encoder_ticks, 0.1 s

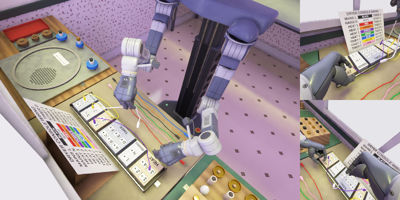R joints -23 60 -4 76 10 -97 13, 572 79 275, -7 20 -98, 93 37 1, 0, tips 5 45 124, 19 41 122, 6 46 63, -10 43 56, -22 42 51. L joints 19 35 9 77 42 -94 -16, 560 237 123, -11 -56 -82, -98 19 0, 12, tips 15 -29 124, 16 -67 126, 6 -44 74, -10 -40 66, -21 -39 60. Torso joints 575. Base. Camera 883 437 920, -47 -41 -78, -71 70 7
1782,2731,2006,2907,2163,950,2199,0,5,45,124,19,41,122,6,46,63,-10,43,56,-22,42,51,2264,2446,2146,2923,2527,982,1869,12,15,-29,124,16,-67,126,6,-44,74,-10,-40,66,-21,-39,60,575,0,0,2048

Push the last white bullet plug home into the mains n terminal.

1779,2735,2002,2909,2163,951,2200,0,16,60,120,19,38,120,6,45,63,-10,43,55,-21,42,51,2265,2445,2146,2923,2528,981,1868,12,15,-29,124,15,-67,126,6,-44,73,-10,-40,65,-21,-39,60,575,0,0,2048
